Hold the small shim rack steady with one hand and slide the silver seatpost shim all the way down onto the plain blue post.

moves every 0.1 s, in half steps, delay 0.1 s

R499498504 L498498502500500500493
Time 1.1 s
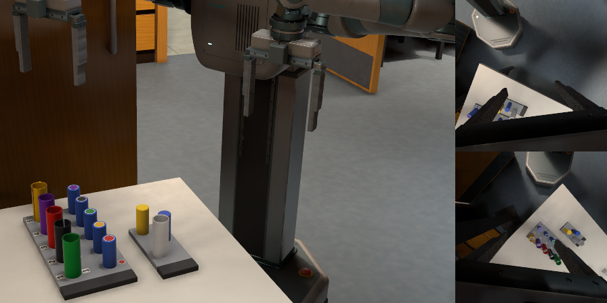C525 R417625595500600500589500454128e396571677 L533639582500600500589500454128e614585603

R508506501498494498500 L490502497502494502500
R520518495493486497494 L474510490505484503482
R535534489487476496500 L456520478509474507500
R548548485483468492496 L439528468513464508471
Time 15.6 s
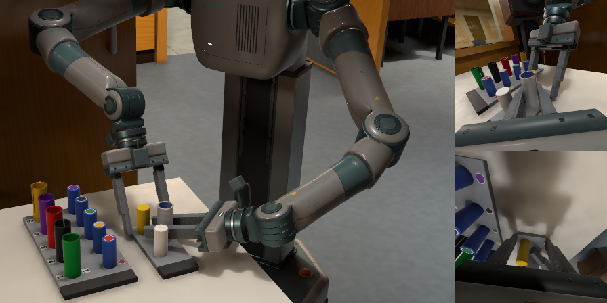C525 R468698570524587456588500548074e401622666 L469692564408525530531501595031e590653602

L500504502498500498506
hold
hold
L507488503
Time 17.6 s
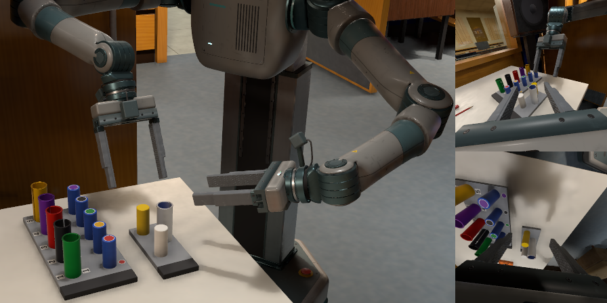C525 R461676583524586456588500548101e389608675 L495665555408526529530501595070e610636602

R488472528
R494486515502500500503
R497494507
R499498504500500500500
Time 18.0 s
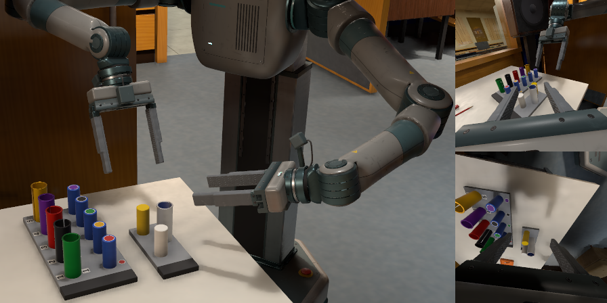C525 R459671588524587456588500548104e385604679 L495665555408526529531501595070e610636602

R498498502
hold
hold
hold
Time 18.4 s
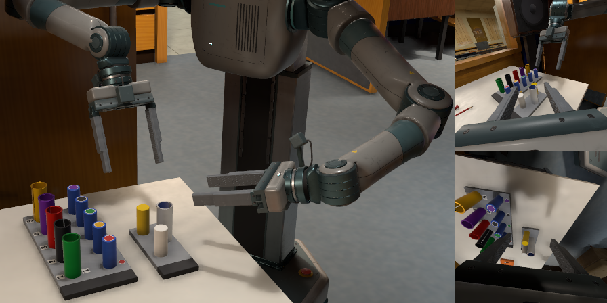C525 R459671588524587456588500548104e384604679 L495665555408526529531501595070e610636602

hold
hold
hold
hold
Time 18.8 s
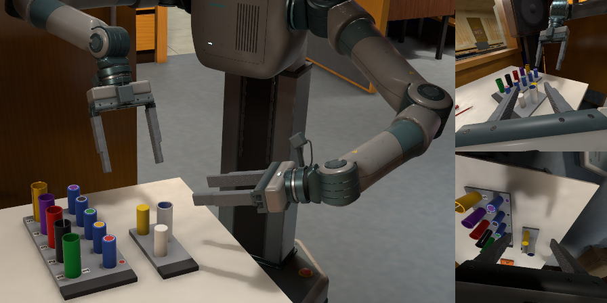C525 R459671587524587456588500548104e384604679 L495665555408526529531501595070e610636602

done
